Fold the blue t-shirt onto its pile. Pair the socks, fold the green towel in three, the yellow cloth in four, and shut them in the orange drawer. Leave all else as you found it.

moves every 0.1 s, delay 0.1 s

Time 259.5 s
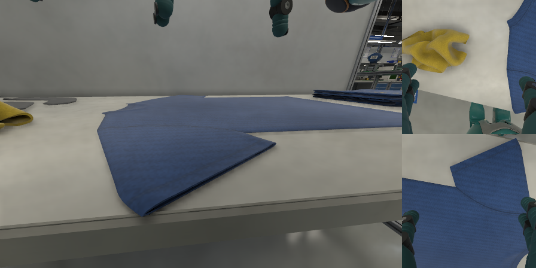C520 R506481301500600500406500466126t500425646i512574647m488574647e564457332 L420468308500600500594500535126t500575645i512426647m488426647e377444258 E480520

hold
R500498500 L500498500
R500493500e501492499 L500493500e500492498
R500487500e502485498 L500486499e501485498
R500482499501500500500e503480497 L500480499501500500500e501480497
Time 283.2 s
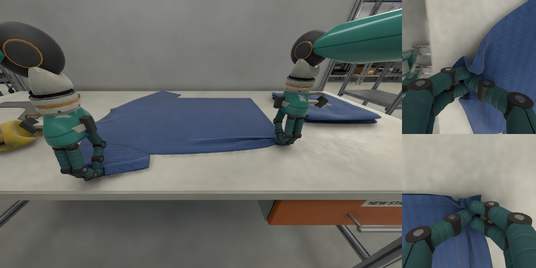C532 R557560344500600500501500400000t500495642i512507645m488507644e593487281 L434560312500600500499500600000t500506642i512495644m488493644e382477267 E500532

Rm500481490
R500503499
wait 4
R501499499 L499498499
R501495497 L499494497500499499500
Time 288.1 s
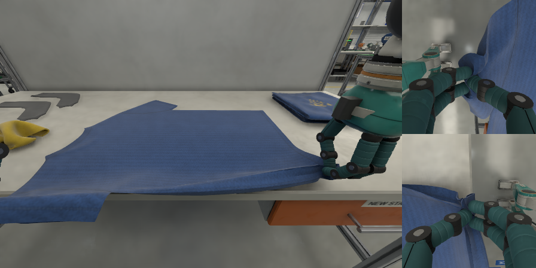C532 R558547301500600500501500400000t500495642i512507645m488506644e619478261 L435534275500600500498500600000t500506643i512495645m488494644e367460248 E500532

R500493505 L500485518
R500494506 L500486519
R500495507 L500487520
R500495507 L500489521
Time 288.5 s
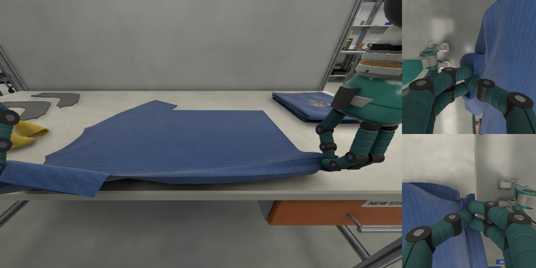C532 R558544304500600500501500400000t500495642i512507645m488506644e619477262 L435527283500600500498500600000t500506643i512495645m488494644e369456250 E500532

R500496506 L500491522
R500497507 L500492523
R500497507 L500493523
R500497508 L500494524
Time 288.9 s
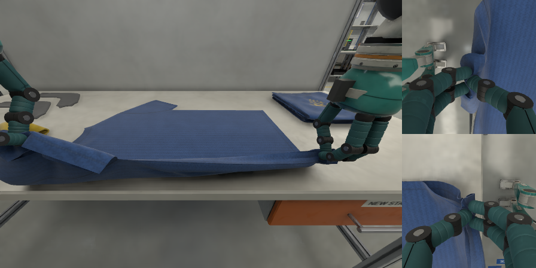C532 R558542307500600500501500400000t500495642i512507645m488506644e617476264 L434523294501600499498501600000t500506643i512495645m488494644e372456255 E500532

R500498508 L500494525
R500498508 L499495526
R500498508 L500496527
R500499508 L500497526e510499512
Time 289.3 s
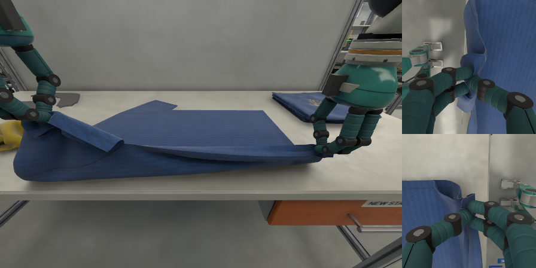C532 R558541310500600500502500400000t500495642i512507645m488506644e616476265 L434521304501600499498501600000t500506643i512495645m488494644e375457259 E500532

R501500508 L500498526
R501500508 L500500526501500501500
R500501508 L500502526
R500501509 L500503527
